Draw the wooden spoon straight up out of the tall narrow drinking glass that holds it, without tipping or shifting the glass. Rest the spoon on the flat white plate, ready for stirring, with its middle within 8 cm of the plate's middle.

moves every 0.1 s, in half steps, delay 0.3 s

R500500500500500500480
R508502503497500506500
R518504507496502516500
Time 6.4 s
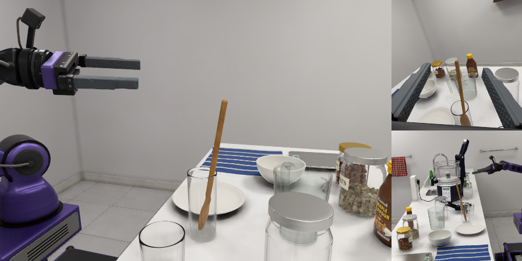C513 R475504382598507516513532406080e330532362

R531508511494502525500
R538512513492502531500
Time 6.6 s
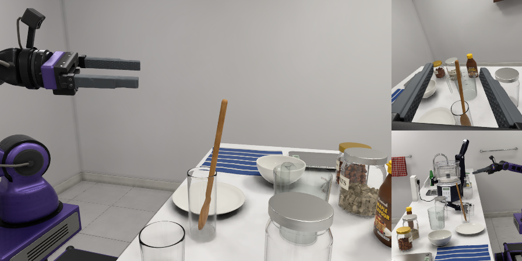C513 R475505382598507516513532406064e330532362

R541512513492504534500
R538512516490504535500
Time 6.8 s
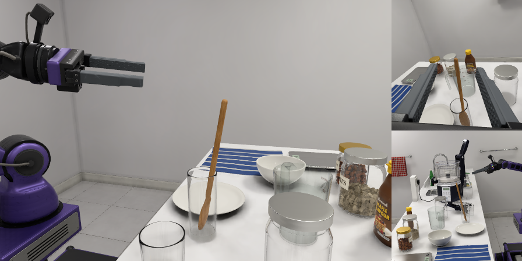C513 R478505383598515515510531405060e332527363

R535514516490502535500
R534514514492502537500
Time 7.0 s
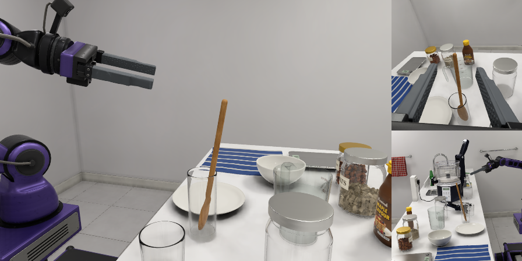C513 R482507384595527514506529404060e337519363

R533514513492502537500
R533514513490502535500
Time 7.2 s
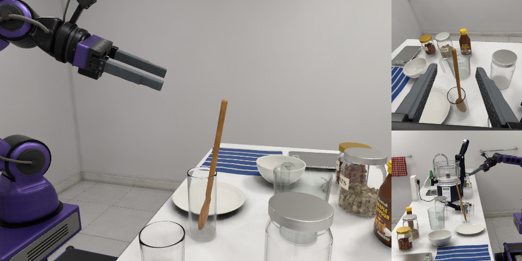C513 R487508386591541511501525403060e343510365

R530514513490502535500
R528514514492502537500
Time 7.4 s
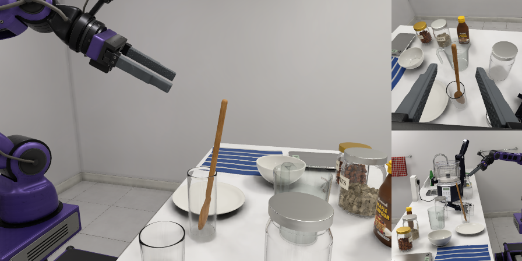C513 R489509387586550510498523403060e351503366

R527512513493502535500
R524510510492502534500
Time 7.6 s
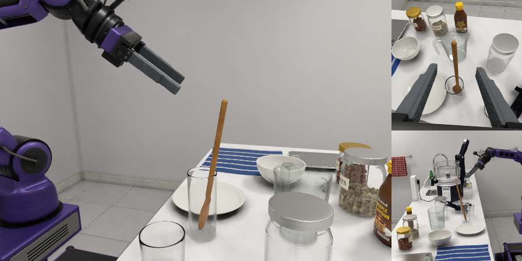C513 R494511389576564506493517402060e359496368

R521510510492500531500
R517508508494500525500
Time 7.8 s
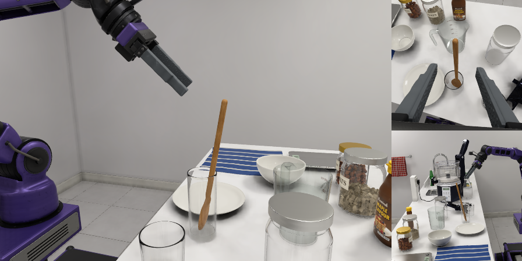C513 R497512390566575504491513401060e368490372

R508504506496500516500
hold
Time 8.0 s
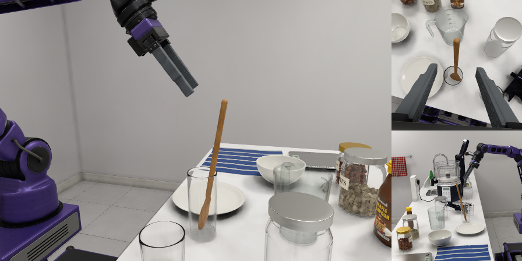C513 R499513392556583501489508401060e377485376

R500500500
hold
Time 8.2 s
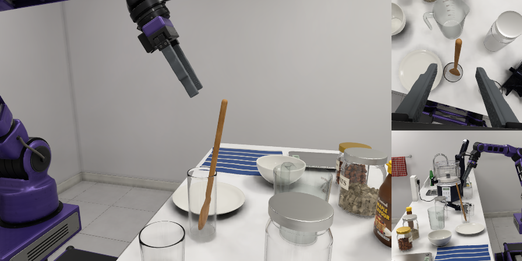C513 R501514392549587499488506401060e384482379

R500500500500500500484
R507512499
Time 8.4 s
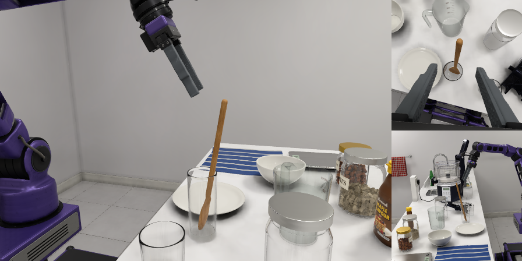C513 R501514393548588499488505401060e386481381

R518532499
R528554497
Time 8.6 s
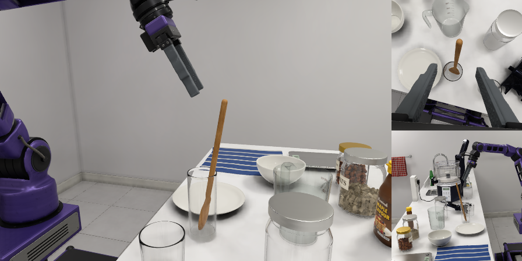C513 R501514393548588499488505401060e386481381

R535566496
R537566497
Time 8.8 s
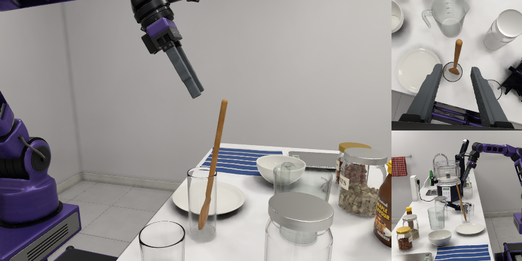C513 R502516392548588499488505401044e386481380

R534560497
R527548499
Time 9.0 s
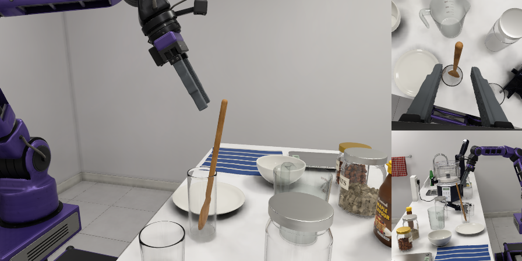C513 R506523392548588499488505401044e388482380

R521536499
R511522500
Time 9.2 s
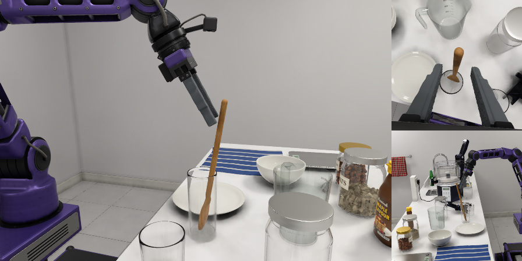C513 R510530392548588499488505401044e391483379

hold
R500502500
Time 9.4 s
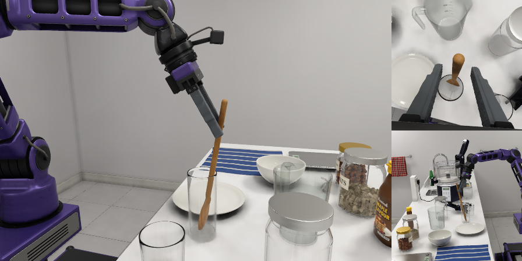C513 R513535392548588499488505401044e394483378

hold
R500500500501500499460
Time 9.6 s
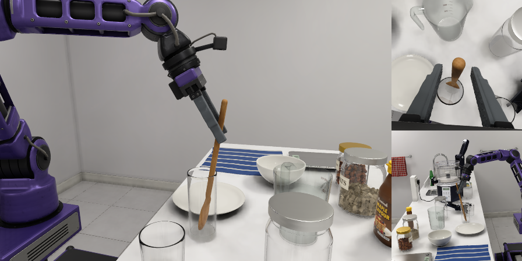C513 R513537392548588499488505401044e396484377

R500498500501500499460
R500500500500500500464
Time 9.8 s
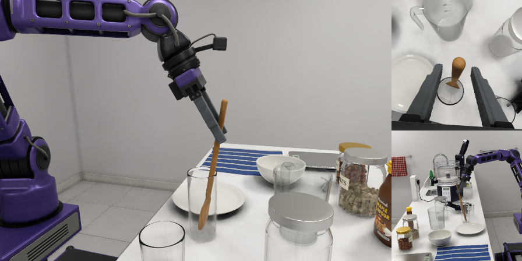C513 R513537392548588499488505401044e396484377

R500500500
hold
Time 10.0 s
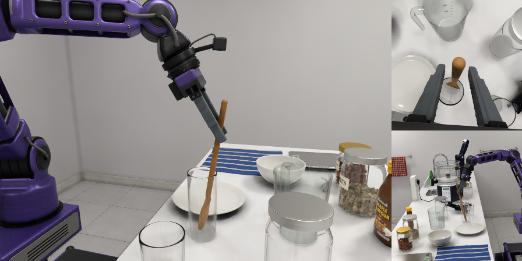C513 R513537392548587499488505401028e395484377

R500488500
R499468501
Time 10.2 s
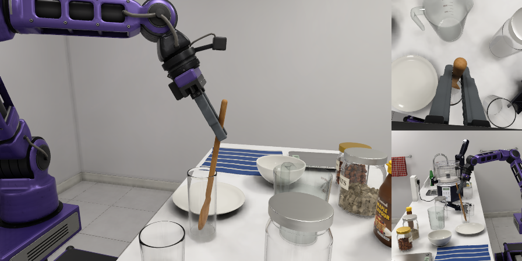C513 R513537392548587499488505401011e395484377

R497446503
R496428501
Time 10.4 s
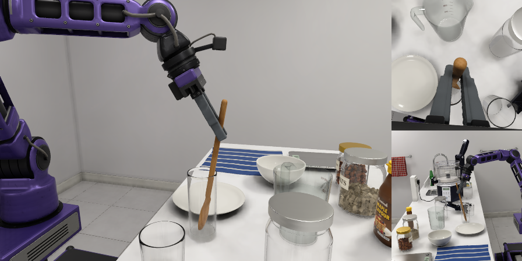C513 R513537392548588499488505401011e395484377

R496418501
R497412503
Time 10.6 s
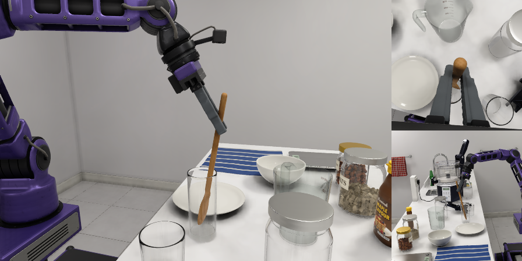C513 R513532392548588499488505401011e395484378

R497410503
R499410501
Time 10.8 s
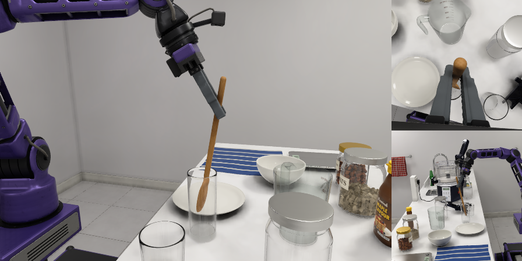C513 R513524392548588499488505401011e395483379

R500418500
R503430500
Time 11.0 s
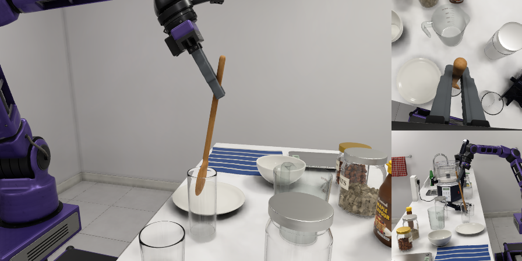C513 R512514392548588499488505401011e397482381

R501454501
R500482500
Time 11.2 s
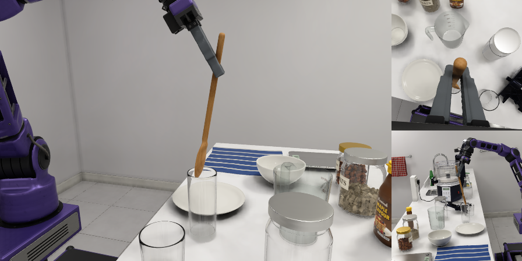C513 R512504392548588499488505401011e399481383

hold
hold
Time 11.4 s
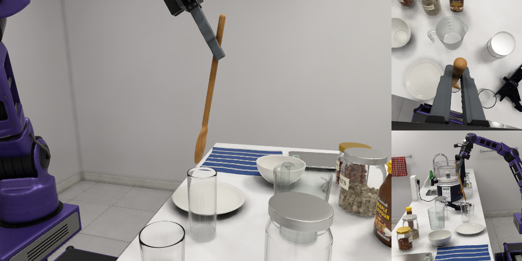C513 R512497392548588499488505401011e402480385

hold
hold
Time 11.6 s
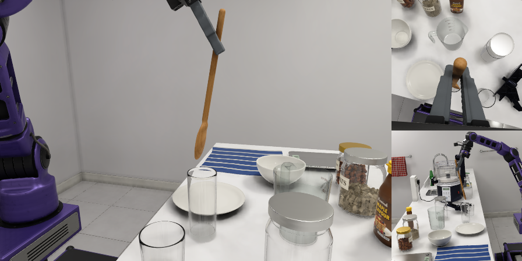C513 R512496392548588499488505401011e403480386

Re511514480
Re518526465
Re521528462
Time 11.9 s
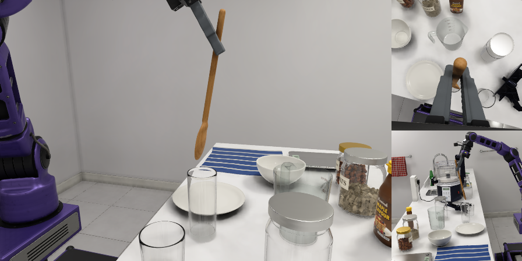C513 R512496392548587499488505401011e403480386

R500498500503504500500e521526467
R500498500508510500500e516520476
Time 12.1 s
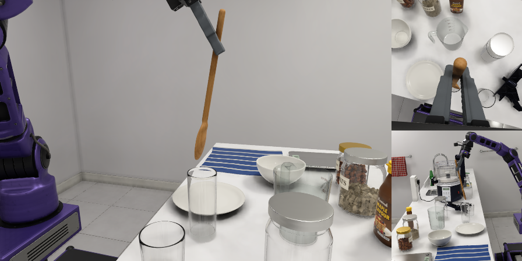C513 R512496392548588499488505401011e404481384

R501500501516516499500
R506500503520522497500
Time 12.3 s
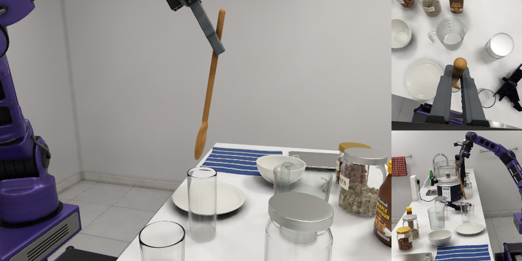C513 R512496392548587499488505401011e406484380

R508500503521526499500
R511498503524528499500
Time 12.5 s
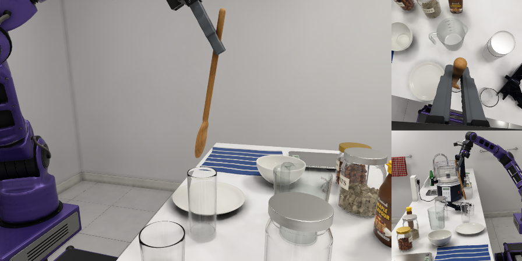C513 R512496392549587500483510402011e408487377

R514498503524528499500
R516500501524528499500
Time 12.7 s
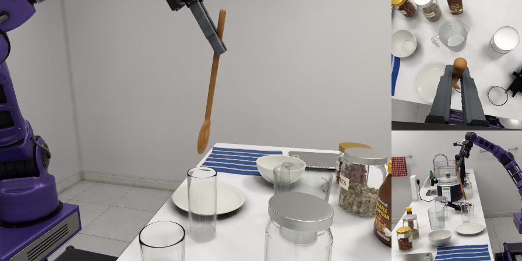C513 R513496393549587502477516404011e407487376

R517500506525528500500
R517498503525528500500
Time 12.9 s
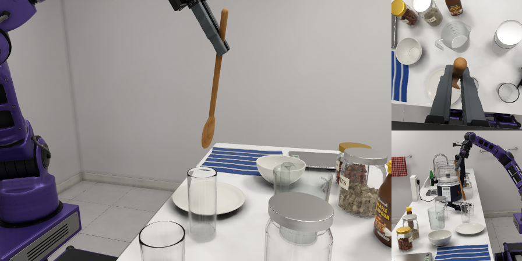C513 R515496393550586505464526410011e408487377

R517498506525526500500
R516500504527526501500
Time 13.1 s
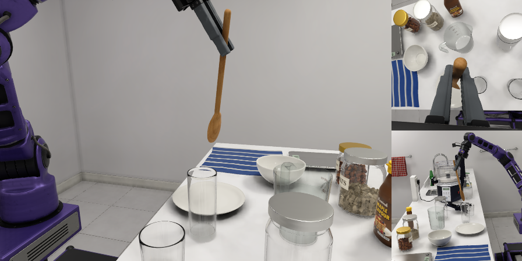C513 R516496393551585508455535418011e408487377

R514500506525528503500
R511502506525528503500
